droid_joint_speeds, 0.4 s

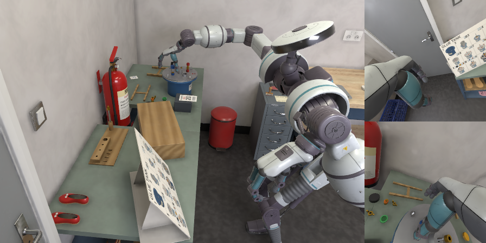R joints 61 93 -30 104 64 -64 51, 656 -678 212, 3 -2 -100, 85 -53 3, 109, tips 21 -5 154, 33 122 155, 9 126 155. L joints 6 68 73 127 79 -108 26, 418 593 383, 0 0 -100, -97 -26 0, 40, tips 21 -27 153, 30 -88 155, 6 -88 154. Torso joints 401. Base. Camera 721 1152 1006, -8 -83 -56, -100 7 3

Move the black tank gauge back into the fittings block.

[0.21, 0.16, -0.09, -0.31, 0.72, 0.18, -1.08, 0.35, 0.001, 0.030, 0.000, 0.000, -0.035, 0.000, 0.000, -0.035, 0.000, 0.00, 0.01, 0.00, 0.00, 0.00, 0.00, 0.00, 0.66, 0.000, 0.000, 0.000, 0.000, 0.000, 0.000, 0.000, 0.000, 0.000, -0.003, 0.000, 0.000, 0.000]
